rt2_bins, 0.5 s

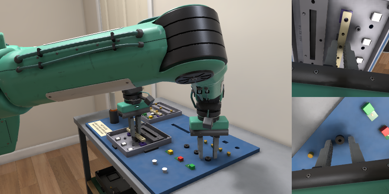R 645 -261 33, 0 0 -100, -83 55 0, 33. L 514 -15 51, 1 0 -100, -100 -4 -1, 13. Base. Camera 156 -785 438, 45 85 -28, 87 -48 -5

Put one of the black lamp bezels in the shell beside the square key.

0 128 128 124 128 128 128 180 128 128 120 128 128 128 255 128 128 128
